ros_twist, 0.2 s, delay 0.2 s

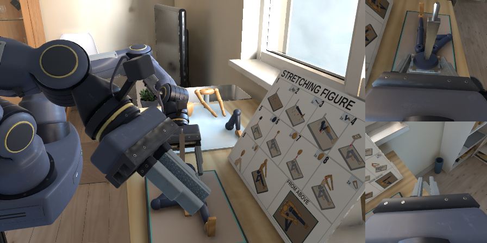R 393 -568 229, 65 -45 -61, -58 -82 -1, 17. L 448 -201 43, -4 -78 -63, -100 6 0, 78. Base. Camera 317 -891 462, 18 91 -38, 98 -20 -2

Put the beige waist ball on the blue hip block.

right_twist: {linear: {x: 0.000, y: 0.000, z: 0.000}, angular: {x: 0.00, y: 0.00, z: 0.00}}
right_gripper: {position: 0.017}
left_twist: {linear: {x: 0.018, y: 0.167, z: 0.109}, angular: {x: 0.00, y: 0.00, z: 0.00}}
left_gripper: {position: 0.075}
cmd_vel: {linear: {x: 0.000, y: 0.000}, angular: {z: 0.00}}
